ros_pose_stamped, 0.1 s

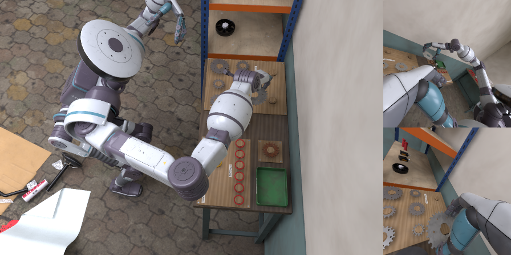R 723 105 999, 1 1 -100, 59 80 1, 87, tips 21 6 154, 33 111 155, 8 116 155. L 296 269 1151, -40 -86 -31, -92 35 20, 119, tips 21 14 152, 30 -130 154, 6 -130 154. Base. Camera 604 -827 2341, -9 47 -88, 99 14 -2
right_pose: {position: {x: 0.7227, y: 0.1052, z: 0.9988}, orientation: {x: 0.312, y: 0.950, z: 0.004, w: 0.004}}
right_gripper: {position: 0.0866}
right_thumb: {thumb_x: 0.0213, thumb_y: 0.0063, thumb_z: 0.1536}
right_index: {index_x: 0.0334, index_y: 0.1110, index_z: 0.1549}
right_middle: {middle_x: 0.0083, middle_y: 0.1157, middle_z: 0.1545}
left_pose: {position: {x: 0.2960, y: 0.2693, z: 1.1506}, orientation: {x: 0.504, y: -0.634, z: 0.263, w: 0.524}}
left_gripper: {position: 0.1190}
left_thumb: {thumb_x: 0.0214, thumb_y: 0.0136, thumb_z: 0.1519}
left_index: {index_x: 0.0299, index_y: -0.1297, index_z: 0.1536}
left_middle: {middle_x: 0.0058, middle_y: -0.1302, middle_z: 0.1545}
base: {forward: 0.0000, left: 0.0000, turn_left: 0.000}

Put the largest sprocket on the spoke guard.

right_pose: {position: {x: 0.6873, y: 0.0741, z: 1.0208}, orientation: {x: 0.313, y: 0.950, z: 0.002, w: 0.001}}
right_gripper: {position: 0.0718}
right_thumb: {thumb_x: 0.0224, thumb_y: 0.0340, thumb_z: 0.1515}
right_index: {index_x: 0.0324, index_y: 0.0998, index_z: 0.1549}
right_middle: {middle_x: 0.0084, middle_y: 0.1005, middle_z: 0.1534}
left_pose: {position: {x: 0.2959, y: 0.2691, z: 1.1507}, orientation: {x: 0.505, y: -0.635, z: 0.262, w: 0.523}}
left_thumb: {thumb_x: 0.0213, thumb_y: 0.0135, thumb_z: 0.1519}
left_index: {index_x: 0.0300, index_y: -0.1296, index_z: 0.1536}
left_middle: {middle_x: 0.0058, middle_y: -0.1301, middle_z: 0.1545}
base: {forward: -0.0001, left: -0.0001, turn_left: 0.000}
